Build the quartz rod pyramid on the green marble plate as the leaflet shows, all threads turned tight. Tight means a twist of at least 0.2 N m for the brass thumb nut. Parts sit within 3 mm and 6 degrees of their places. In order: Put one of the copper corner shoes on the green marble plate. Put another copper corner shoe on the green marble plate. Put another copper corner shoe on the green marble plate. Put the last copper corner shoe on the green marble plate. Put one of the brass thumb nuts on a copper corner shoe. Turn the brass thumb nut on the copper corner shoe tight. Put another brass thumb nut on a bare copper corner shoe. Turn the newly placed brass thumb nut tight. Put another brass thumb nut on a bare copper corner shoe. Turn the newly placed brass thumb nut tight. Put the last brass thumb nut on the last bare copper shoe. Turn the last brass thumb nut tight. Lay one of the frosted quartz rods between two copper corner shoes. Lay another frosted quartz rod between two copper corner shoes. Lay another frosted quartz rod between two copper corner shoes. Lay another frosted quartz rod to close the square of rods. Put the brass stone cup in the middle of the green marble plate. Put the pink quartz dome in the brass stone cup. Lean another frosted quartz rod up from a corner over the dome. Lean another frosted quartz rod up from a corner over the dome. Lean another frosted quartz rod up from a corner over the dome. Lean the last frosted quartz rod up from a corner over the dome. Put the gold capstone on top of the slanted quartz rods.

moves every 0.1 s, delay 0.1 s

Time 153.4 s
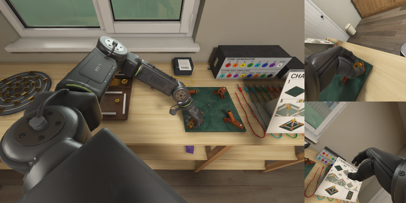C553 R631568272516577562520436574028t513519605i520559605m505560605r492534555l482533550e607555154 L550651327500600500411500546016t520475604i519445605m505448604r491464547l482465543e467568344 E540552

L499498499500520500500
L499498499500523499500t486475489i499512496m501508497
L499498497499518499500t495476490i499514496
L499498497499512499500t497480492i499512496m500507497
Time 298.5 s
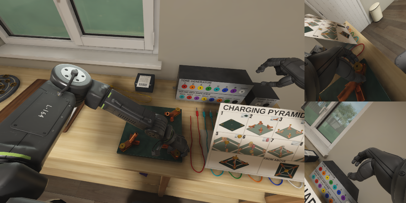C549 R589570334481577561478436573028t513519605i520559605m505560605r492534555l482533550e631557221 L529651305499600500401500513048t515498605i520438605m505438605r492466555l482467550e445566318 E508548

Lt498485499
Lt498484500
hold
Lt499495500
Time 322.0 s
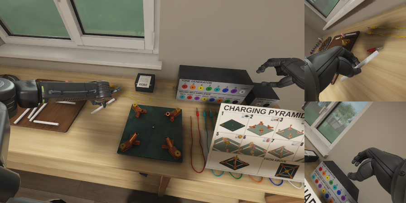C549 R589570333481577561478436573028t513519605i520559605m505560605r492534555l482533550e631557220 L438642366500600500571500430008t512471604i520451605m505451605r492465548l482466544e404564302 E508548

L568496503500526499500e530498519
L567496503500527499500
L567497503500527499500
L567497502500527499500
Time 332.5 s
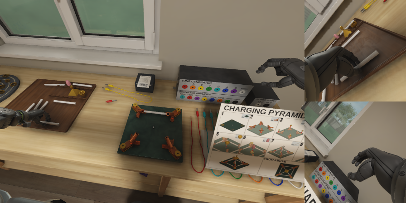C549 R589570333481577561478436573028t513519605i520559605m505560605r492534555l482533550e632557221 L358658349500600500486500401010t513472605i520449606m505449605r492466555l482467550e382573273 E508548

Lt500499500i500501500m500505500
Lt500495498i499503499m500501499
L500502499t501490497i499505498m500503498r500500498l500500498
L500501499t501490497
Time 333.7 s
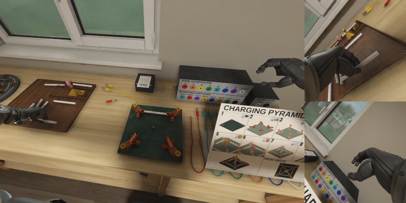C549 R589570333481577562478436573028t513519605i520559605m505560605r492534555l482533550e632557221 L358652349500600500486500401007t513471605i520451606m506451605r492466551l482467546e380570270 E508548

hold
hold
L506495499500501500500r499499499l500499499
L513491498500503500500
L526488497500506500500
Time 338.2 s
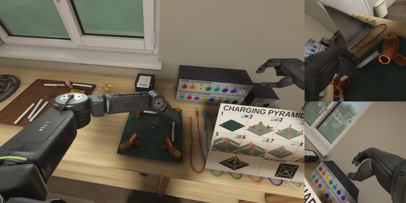C549 R589570333481577561478436573028t513519605i520559605m505560605r492534555l482533550e631557220 L529650336500600499401500511007t513471605i520451606m506451605r491465549l482465544e440586312 E508548

hold
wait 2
L498499499
hold
hold
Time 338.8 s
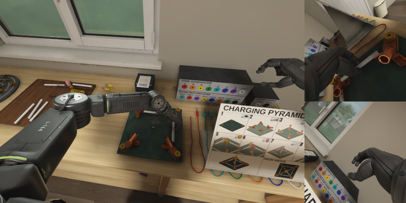C549 R589570333481577561478436573028t513519605i520559605m505560605r492534555l482533550e631557220 L528650336500600499401500512007t513471605i520451606m506451605r491465548l482465544e440586312 E508548

hold
hold
L495500500501500500500
L493502500502499500500
L493504500
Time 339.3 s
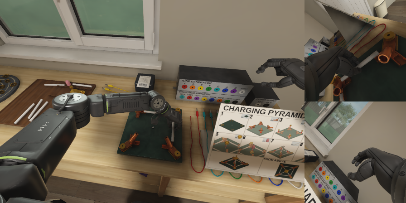C549 R589570333481577561478436573028t513519605i520559605m505560605r492534555l482533550e631557220 L528650336500600499401500512007t513471605i520451606m506451605r491465548l482465544e440586312 E508548

L495505499
L497506499501500500500
L498507499
L499506499
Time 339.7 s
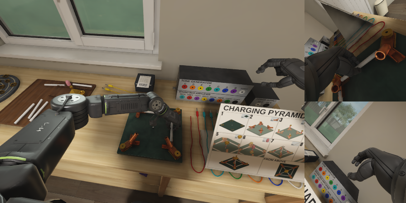C549 R589570333481577561478436573028t513519605i520559605m505560605r492534555l482533550e631557220 L527652336500600501401500511007t513471605i520451606m506451605r491465548l482465544e439587312 E508548

L499505499
hold
hold
hold
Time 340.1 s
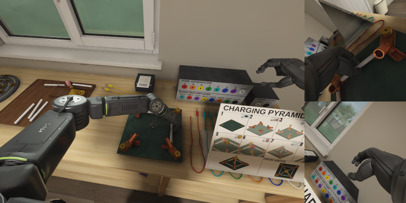C549 R589570333481577561478436573028t513519605i520559605m505560605r492534555l482533550e631557220 L527654336500600501401500511007t513471605i520451606m506451605r491465548l482465544e439588311 E508548

hold
Lt501495498i500502499m499502499
L499499499t500501500i500501500m500501500
Li500499500m500499500
Lt500502500i500498500m500498500
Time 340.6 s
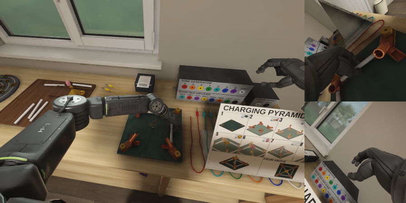C549 R589570333481577561478436573028t513519605i520559605m505560605r492534555l482533550e631557220 L527654336500600501401500511009t513472605i521450606m506450605r491465548l482465544e439588311 E508548

Lt500502500i500498500m500497500
Lt500503500i500497500m500497500
Lt500505500i500495500m500496500r500501502l500501502
Lt500503500r500501504l500501503
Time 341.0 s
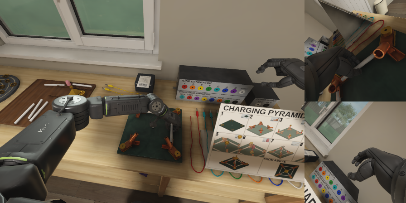C549 R589570333481577561478436573028t513519605i520559605m505560605r492534555l482533550e631557220 L527654336500600501401500511016t513475605i521447606m506446605r491465548l482466544e439588311 E508548

Li499497500r500501503
L499498499l500500503
L499492499r500500502l500500501
L497485500500499499500l500500501
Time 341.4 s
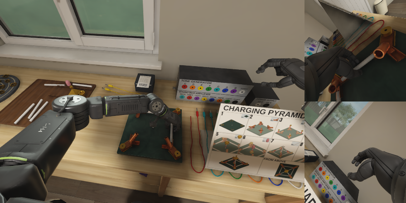C549 R589570333481577561478436573028t513519605i520559605m505560605r492534555l482533550e631557220 L527654336500600501401500511020t513477605i520444606m506445605r491466551l481466548e439588311 E508548

L486481502500496499500l500500501e483487502
L473480505500491500500t500495500i500504500m500503500r500500503l501501502
L457481509500484500500t500493500i500506500m500505500l501501502
L445484512500479500500i500507500m500505500
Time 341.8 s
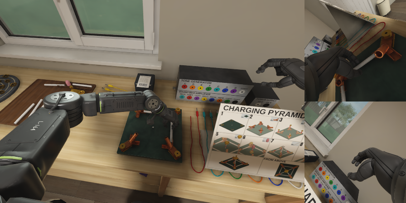C549 R589570333481576561478436573028t513519605i520559605m505560605r492534555l482533550e631557220 L522648337500600501400500506017t513475605i520446606m506446605r491466554l482467549e435585312 E508548

L438486514500476499500t500497499i500503499m500501499
L435488515500475499500t500492498i500505499m499504499r500500499l500500499
L435490515500474499500t499499500i500501500m500502500r500501500l501500500e449486478
L434491515499474500500l501500500
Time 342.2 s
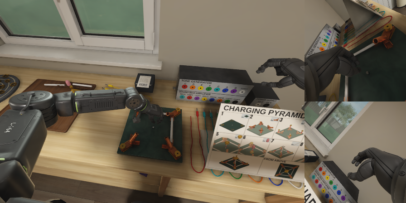C549 R589570333481576562478436573028t513519605i520559605m505560605r492534555l482533550e631557220 L504644342501600502402501481004t513468604i520452605m505450605r492466555l482467550e419580308 E508548

L434492514499474500500r500500501l500500501
L433492514499474500500
L433493515500474500500t500501500
L433493515500474500500
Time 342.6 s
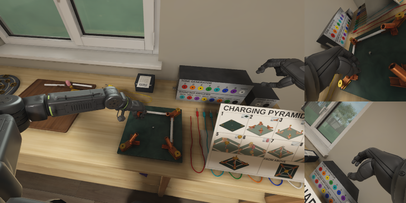C549 R589570333481576561478436573028t513519605i520559605m505560605r492534555l482533550e631557220 L484642346501600501411501454005t512470605i520452606m506451605r492466556l482467550e404576300 E508548

L434494515500474500500
L434494515500474500500
L434494515500474501500
L434495515500474501500e478488475
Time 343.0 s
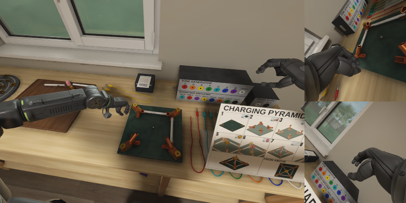C549 R589570333481577561478436573028t513519605i520559605m505560605r492534555l482533550e631557220 L463640352501600501427501431006t512470605i520452606m506451605r492466556l482467550e393574290 E508548

L434495515500474501500
L434495515500474500500
L434495515500474500500
L433495515500474500500
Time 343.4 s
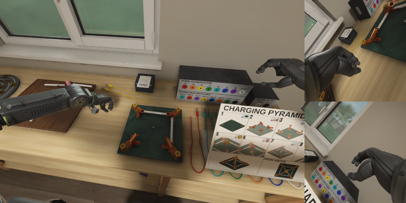C549 R589570333481577561478436573028t513519605i520559605m505560605r492534555l482533550e632557220 L443639356500600500449501414006t512470605i520451606m506451605r492466556l482467550e387570283 E508548

L433495515500474500500
L433495515500474500500
L434495515500473501500
L434496515500473501500
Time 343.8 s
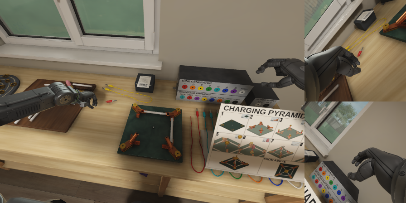C549 R589570333481577561478436573028t513519605i520559605m505560605r492534555l482533550e632557221 L422637362501600500475500403006t512470605i520451606m506451605r492466556l482467550e383568277 E508548

L434497515500473501500
L433496515501474501500
L434496515501474501500
L434497515501474501500e503499507
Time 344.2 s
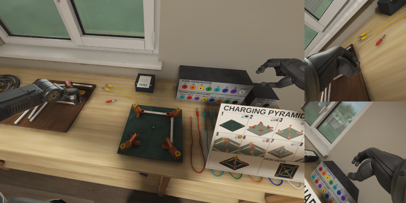C549 R589570333481577561478436573028t513519605i520559605m505560605r492534555l482533550e632557221 L402636366500600500504500400006t512470605i520451606m506451605r492466556l482467550e382568275 E508548

L434497515500474500500
L435497515500474501500
L440498514500476501500
L446499513500478501500
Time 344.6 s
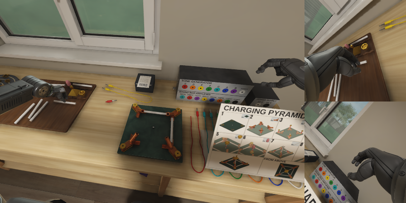C549 R589570333481577561478436573028t513519605i520559605m505560605r492534555l482533550e632557221 L379636372500600500534500406006t512470605i520451606m506451605r492466556l482467550e384568278 E508548

L456500510500482501500
L465501508500486501500
L475501505
L484502504
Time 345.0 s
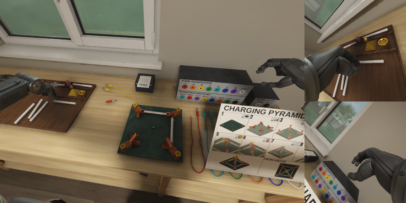C549 R589570333481577561478436573028t513519605i520559605m505560605r492534555l482533550e632557220 L368636375500600499548500413006t512470605i520451606m506451605r492466556l482467550e386569282 E508548

L491501502
hold
hold
hold
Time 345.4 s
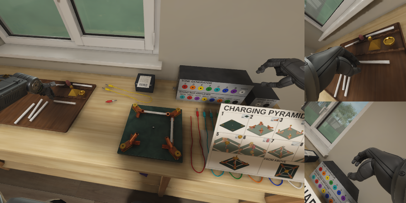C549 R589570333481577561478436573028t513519605i520559605m505560605r492534555l482533550e632557220 L364637375499600499550500414006t512470605i520451606m506451605r492466556l482467550e388571284 E508548

L500499499
hold
E502500
E519500
E547500
E575500
E588500
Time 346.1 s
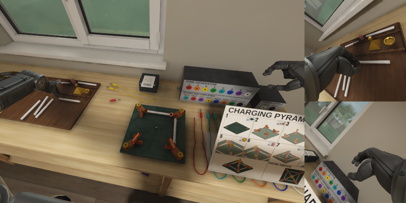C549 R596570328485577563483436575028t513519605i520559605m505560605r492534555l482533550e631557212 L374637384499600500545500410006t512470605i520451606m506451605r492466556l482467550e392571291 E512548

E577500
E550500
hold
hold
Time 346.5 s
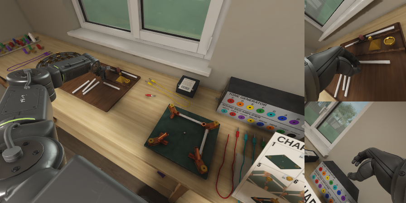C549 R622570293506577564507436576028t513519605i520559605m505560605r492534555l482533550e619557172 L430637417499600500514500401006t512470605i520451606m506451605r492466556l482467550e417571323 E530548

hold
hold
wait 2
B499502498
B497510491
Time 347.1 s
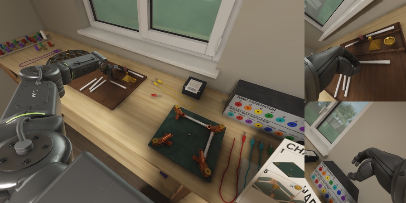C549 R624570289508577564510436576028t513519605i520559605m505560605r492534555l482533550e617557168 L436637419499600500511500401006t512470605i520451606m506451605r492466556l482467550e420571326 E532548

B492524479
B488539466
B485550456
B484555452
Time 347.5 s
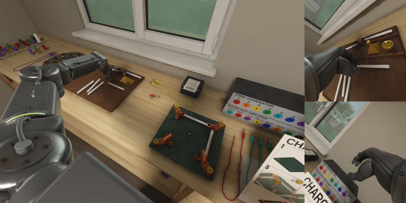C549 R623571289507577564510436576028t513519605i520559605m505560605r492534555l482533550e614557169 L435636419499600500511500401006t512470605i520451606m506451605r492466556l482467550e418571326 E532548

B483555452
B485549457
B488539465
B493525477
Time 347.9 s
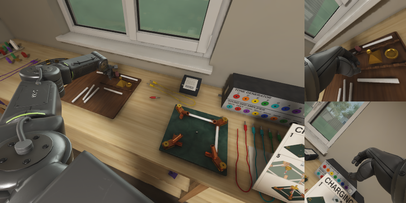C549 R624570289508577564509436576028t513519605i520559605m505560605r492534555l482533550e616557168 L437637419499600500510500401006t512470605i520451606m506451605r492466556l482467550e421571327 E532548

B496511489
B495509490
B490520480
B483535466
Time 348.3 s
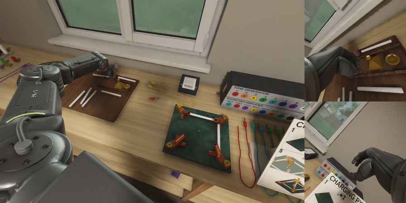C549 R624571289508577564510436576028t513519605i520559605m505560605r492534555l482533550e617557168 L436637419499600500510500401006t512470605i520451606m506451605r492466556l482467550e420571326 E532548

B478546457
B475552452
B475552452
B478546456
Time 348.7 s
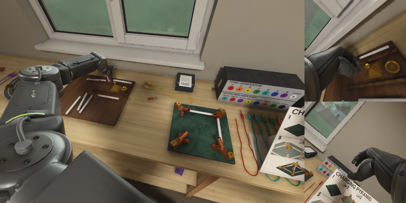C549 R623570289508576564509435576028t513519605i520559605m505560605r492534555l482533550e617557169 L435636419499600500511500401006t512470605i520451606m506451605r492466556l482467550e420571326 E532548

B483536465
B489523478
B495510490
B493509489
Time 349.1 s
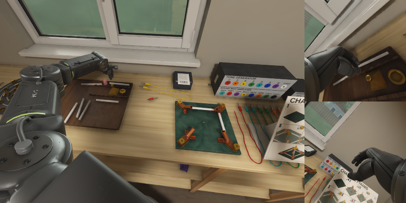C549 R625570289508577564510436576028t513519605i520559605m505560605r492534555l482533550e618557168 L437637419499600500510500401006t512470605i520451606m506451605r492466556l482467550e422571326 E532548

B486519478
B477533465
B471543456
B467548451
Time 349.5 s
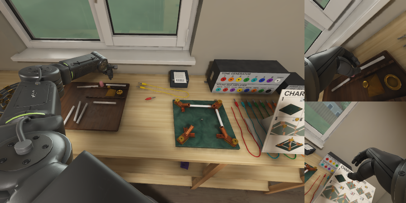C549 R623571289507577564510436576028t513519605i520559605m505560605r492534555l482533550e613557168 L434636419498600500511500401006t512470605i520451606m506451605r492466556l482467550e416570326 E532548

B467547451
B471542456
B478532466
B487519479
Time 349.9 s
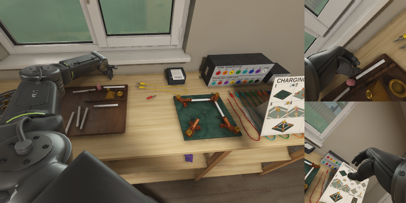C549 R624570289508576564509436576028t513519605i520559605m505560605r492534555l482533550e618557169 L437637419500600500510500401006t512470605i520451606m506451605r492466556l482467550e422571327 E532548

hold
hold
hold
hold
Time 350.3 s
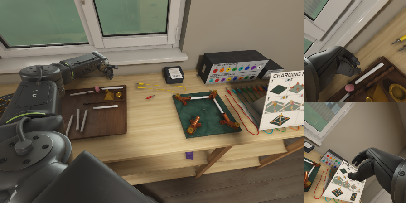C549 R625570289508577564510436576028t513519605i520559605m505560605r492534555l482533550e617557168 L437637419499600500511500401006t512470605i520451606m506451605r492466556l482467550e421571326 E532548

hold
hold
hold
hold
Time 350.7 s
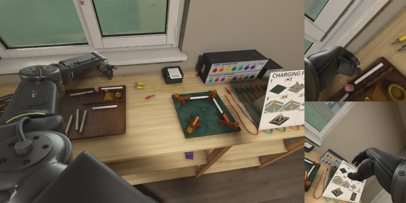C549 R624570289508577564510436576028t513519605i520559605m505560605r492534555l482533550e617557168 L436637419499600500511500401006t512470605i520451606m506451605r492466556l482467550e420571326 E532548

hold
hold
hold
L500503499
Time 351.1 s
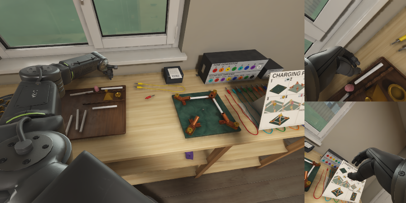C549 R624570289508577564510436576028t513519605i520559605m505560605r492534555l482533550e616557168 L436637419499600500511500401006t512470605i520451606m506451605r492466556l482467550e420571326 E532548

L500508499
L501517499
L501523499500500499500
L501525499
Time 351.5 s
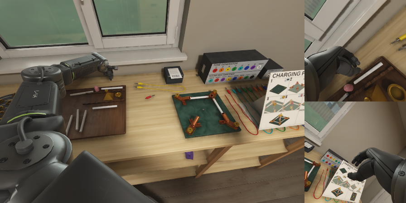C549 R624570289508577564510436576028t513519605i520559605m505560605r492534555l482533550e617557168 L436640419499600500510500401006t512470605i520451606m506451605r492466556l482467550e422573327 E532548

L500522499
L501517499
L500511500
hold
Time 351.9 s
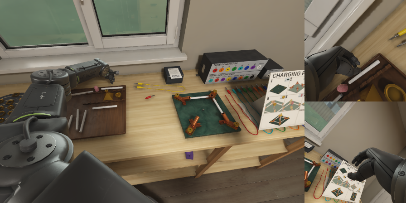C549 R624570289508577564510436576028t513519605i520559605m505560605r492534555l482533550e617557168 L436646419500600500511500401006t512470605i520451606m506451605r492466556l482467550e424575327 E532548

hold
hold
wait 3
L500499498
L501499498
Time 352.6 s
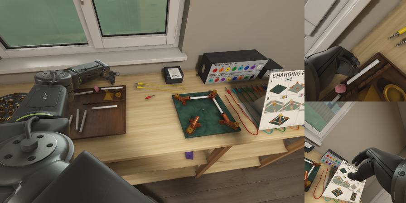C549 R624570289508577564510436576028t513519605i520559605m505560605r492534555l482533550e617557168 L436648419500600500511500401006t512470605i520451606m506451605r492466556l482467550e425576327 E532548

hold
hold
hold
L501506499
L501513498
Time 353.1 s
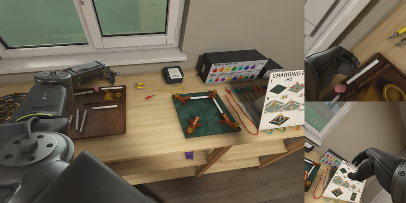C549 R624570289508577564510436576028t513519605i520559605m505560605r492534555l482533550e617557168 L437648419500600500511500401006t512470605i520451606m506451605r492466556l482467550e425576327 E532548

L501520498
L500521499
L500518499
L500512499
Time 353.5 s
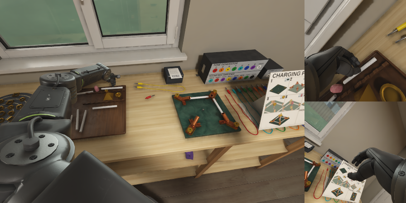C549 R624570289508577564510436576028t513519605i520559605m505560605r492534555l482533550e617557168 L437653419500600500511500401006t512470605i520451606m506451605r492466556l482467550e428579328 E532548

L500508498
L500504498
L501502497
L501500494
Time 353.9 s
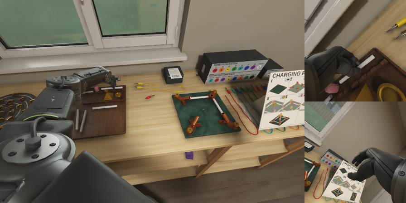C549 R624570289508577564510436576028t513519605i520559605m505560605r492534555l482533550e617557168 L437656419500600500511500401006t512470605i520451606m506451605r492466556l482467550e430581328 E532548

L501500492
L501500492
L500500493
L500500496t500502500i501498499m499498500
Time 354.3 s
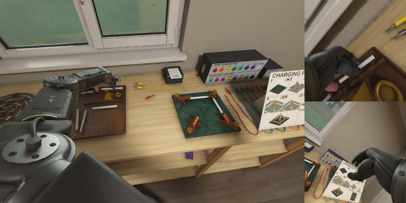C549 R624570289508577564510436576028t513519605i520559605m505560605r492534555l482533550e616557168 L437656418500600500511500401006t512470605i520451606m506451605r492466556l482467550e428581327 E532548

L499498498t500506500i501493499m499493500
L499497501i501492499m499493500
Li500494500m500495500
Lt500504500i499499501m500499500
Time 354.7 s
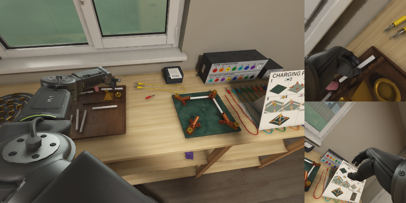C549 R624570289508577564510436576028t513519605i520559605m505560605r492534555l482533550e617557168 L437656417500600500511500401014t512473604i520446605m505446605r492466556l482467550e427580327 E532548

L500499499m501501500
L500501499
L500504499t501502500i500501500
L500507499t500499500i500503500m500502500
